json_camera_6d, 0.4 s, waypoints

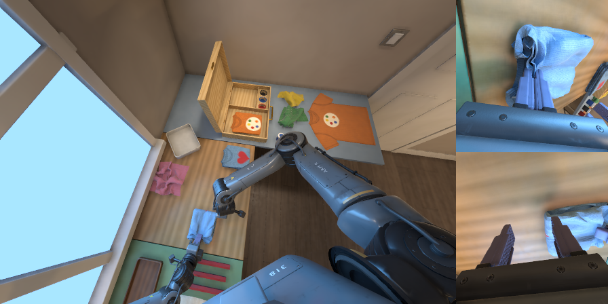R -33 292 792, -10 38 92, -17 90 -39, 59. L -151 453 806, 14 -24 96, 12 -96 -25, 4. Base. Head -25 67. Camera 950, 0 -40 -92
{"right": {"position": [-0.033, 0.292, 0.792], "rotation": [0.981, 0.194, 0.029, -0.167, 0.904, -0.394], "gripper": 0.059}, "left": {"position": [-0.151, 0.453, 0.806], "rotation": [-0.983, -0.150, 0.103, 0.120, -0.960, -0.253], "gripper": 0.004}, "base": [0.000, 0.000, 0.000], "head": [-0.429, 1.162]}

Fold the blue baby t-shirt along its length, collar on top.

{"right": {"position": [-0.033, 0.292, 0.792], "rotation": [0.981, 0.194, 0.029, -0.167, 0.904, -0.394], "gripper": 0.059}, "left": {"position": [-0.150, 0.444, 0.796], "rotation": [-0.983, -0.150, 0.103, 0.120, -0.960, -0.253], "gripper": 0.006}, "base": [0.000, 0.000, 0.000], "head": [-0.429, 1.162]}
